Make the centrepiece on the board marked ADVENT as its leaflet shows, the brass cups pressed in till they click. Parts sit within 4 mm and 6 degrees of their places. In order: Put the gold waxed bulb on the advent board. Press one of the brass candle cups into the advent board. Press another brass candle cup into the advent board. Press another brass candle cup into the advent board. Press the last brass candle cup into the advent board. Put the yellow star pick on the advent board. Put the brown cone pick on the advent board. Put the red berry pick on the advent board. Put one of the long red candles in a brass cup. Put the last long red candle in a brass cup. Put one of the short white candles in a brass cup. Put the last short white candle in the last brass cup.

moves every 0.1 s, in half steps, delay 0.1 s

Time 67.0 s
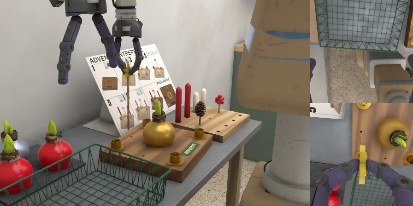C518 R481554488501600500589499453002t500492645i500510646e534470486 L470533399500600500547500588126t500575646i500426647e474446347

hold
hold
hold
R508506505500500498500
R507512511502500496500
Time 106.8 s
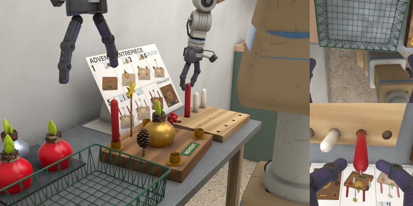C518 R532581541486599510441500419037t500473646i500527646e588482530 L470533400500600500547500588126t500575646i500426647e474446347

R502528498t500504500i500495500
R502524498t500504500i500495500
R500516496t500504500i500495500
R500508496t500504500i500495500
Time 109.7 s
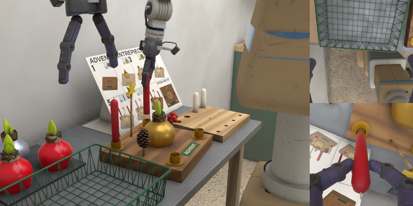C518 R494569510483598503478499402016t500482645i500516646e555477515 L470533400500600500547500588126t500575646i500426647e474446347

hold
R502502498
R502510498
R502516496
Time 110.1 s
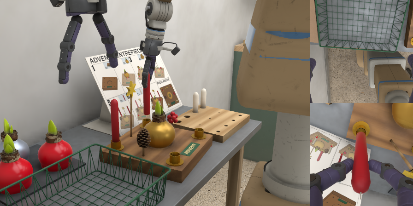C518 R494570510483598503478499402016t500482645i500516646e555478515 L470533400500600500547500588126t500575646i500426647e474446347

R502516498
R502516498
R502518498
R502520498
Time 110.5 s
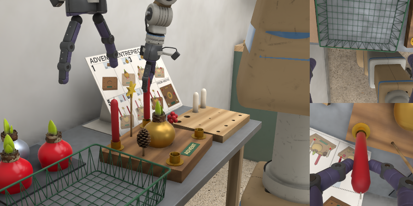C518 R494574510483598503478499402016t500482645i500516646e554481515 L470533400500600500547500588126t500575646i500426647e474446347

R504522498
R502520498
R502514498
R502506496
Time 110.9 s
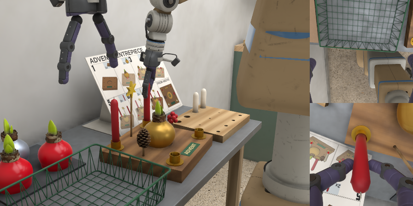C518 R494579510483598503478499402016t500482645i500516646e553484515 L470533400500600500547500588126t500575646i500426647e474446347

R502500496
hold
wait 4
R504496500
hold
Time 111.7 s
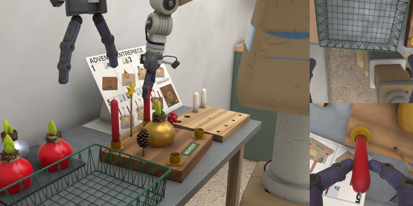C518 R494580510483598503478499402016t500482645i500516646e554484515 L470533400500600500547500588126t500575646i500426647e474446347

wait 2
R502498498t500506498i500491497
Rt500501500i500499500
Rt500498500i500502500
Rt500496500i500504500
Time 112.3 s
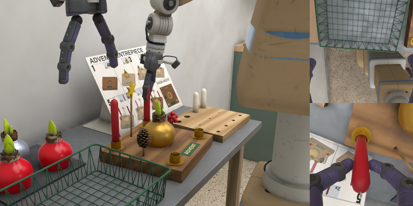C518 R494580510483598503478499402019t500481645i500517646e554484515 L470533400500600500547500588126t500575646i500426647e474446347

Rt500489500i500511500
R504496498i500512500
R518486500500502500500i500508500
R538476504500508500500
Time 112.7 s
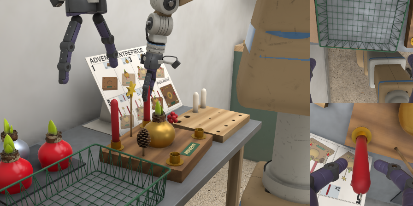C518 R495580510483598503478499403040t500471645i500528646e555484516 L470534400500600500547500588126t500575646i500426647e474446347

R565474513500518500500
R584476523502528500500t500500501e564482539
R595478535502534500500e574486540
R596484545500534500500e580490537
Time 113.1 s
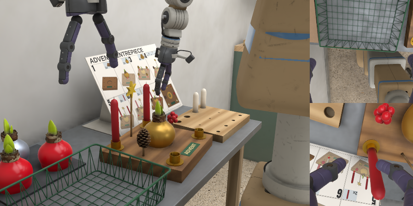C518 R511575515483598507461500408041t500470646i500529646e569480524 L470533400500600500547500588126t500575646i500426647e474446347

R588494558500534500500
R581504567500534500500
R574508579500534500500
R565514582500532500500
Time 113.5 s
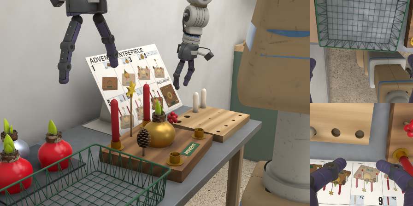C518 R528575530484598511439499420041t500470646i500529646e586481530 L470533400500600500547500588126t500575646i500426647e473446347

R557520583502534500500
R550524580502536500500
R538528571502538500500
R530528558502538500500e496512500
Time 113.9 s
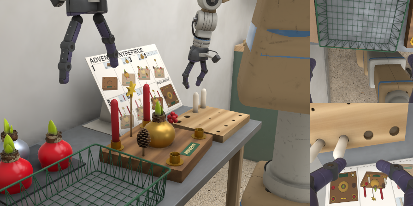C518 R538581547488598515421499438041t500470646i500529646e593485531 L470533400500600500547500588126t500575646i500426647e473446347

R522526541504536500500
R513522526504532500500
R507520513502522500500
R504516504502512500500
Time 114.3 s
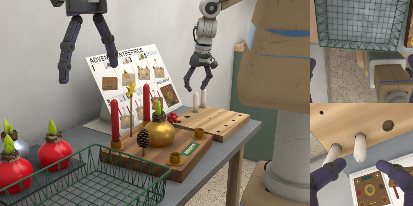C518 R541587554491598518409500458041t500470646i500529646e591487531 L470533400500600500547500588126t500575646i500426647e473446347

R502508500
hold
hold
hold
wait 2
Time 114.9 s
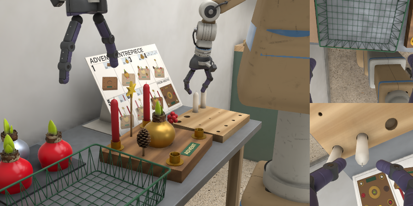C518 R541588555492598519409500459041t500470646i500529646e591488531 L470533400500600500547500588126t500575646i500426647e473446347

hold
R500496496
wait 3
R500506496t500506500i500496501
R500518496
R500528496t500506499i500496500
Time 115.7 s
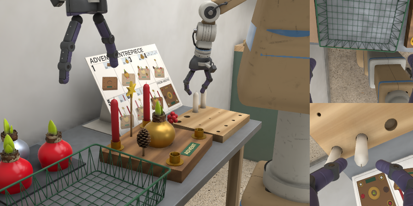C518 R541591554492598519409500459035t500475646i500526647e590489531 L470533400500600500547500588126t500575646i500426647e473446347

R502530498t500506500i500494500
R502524498500500502500t500505500i500494500
R500516496t500505500i500495500
R502508496t500505500i500494500
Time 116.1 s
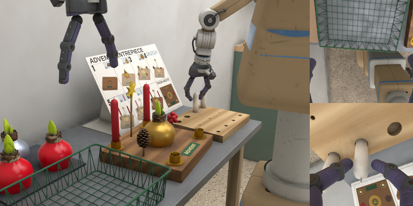C518 R541597554491598519409500459022t500481646i500520647e589492530 L470533400500600500547500588126t500575646i500426647e473446347

R500500496500500500500t500505500i500494500
Rt500501500i500499500
Rt500505498i500492497
Rt500510496i500485494
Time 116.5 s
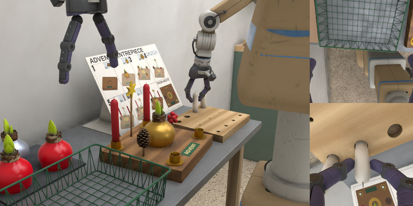C518 R541597554491598519409500459018t500483646i500518647e588493530 L470533400500600500547500588126t500575646i500426647e473446347

Rt500513494i500480491
Ri500481492
R502492498t500513494i500480492
R502474498t500513495
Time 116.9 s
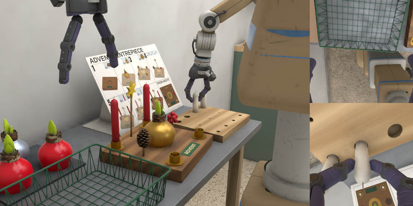C518 R541597554491598519409500459016t500485645i500517646e589493530 L470533400500600500547500588126t500575646i500426647e473446347

R501454494
R497450473
R491454451
R485464422500494500500e492478501
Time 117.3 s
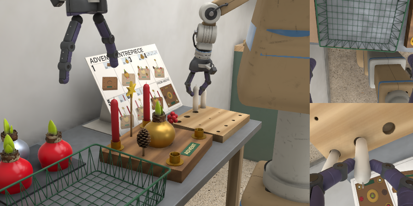C518 R540588550491598519409499459016t500484646i500517646e591488531 L470533400500600500547500588126t500575646i500426647e473446347

R481472401500486500500
R480476389500484498500
R478476387498484498500
R478478387498484500500
